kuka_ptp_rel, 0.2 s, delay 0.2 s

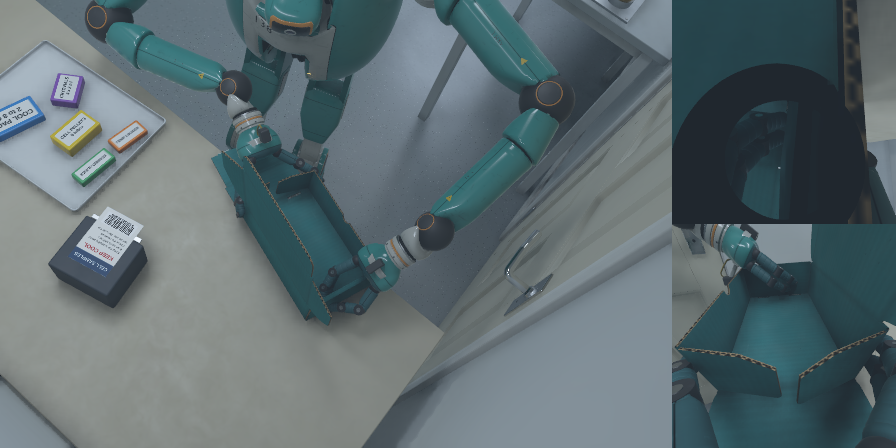R joints 51 30 -67 113 -5 -43 146, 443 124 892, 61 71 -34, 76 -65 2, 126, tips 0 -89 137, 12 89 137, -12 87 138. L joints 71 76 -86 89 -33 14 33, 600 286 887, 60 -53 -59, 62 78 -8, 4, tips 0 17 144, 12 -4 143, -12 -4 147. Torso joints 475. Base. Camera 992 248 1963, -45 0 -89, -34 93 17

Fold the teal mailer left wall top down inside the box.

R: PTP_REL {A1 0.02, A2 0.03, A3 0.02, A4 0.10, A5 -0.01, A6 -0.07, A7 -0.01}
R: SET_thumb({thumb_x 0.0, thumb_y -1.9, thumb_z -1.0})
R: SET_index({index_x 0.0, index_y 0.9, index_z -1.2})
R: SET_middle({middle_x 0.0, middle_y 1.5, middle_z -1.6})
L: PTP_REL {A1 0.06, A2 0.10, A3 -0.02, A4 0.15, A5 -0.06, A6 -0.07, A7 0.09}
L: GRIP(0.0)
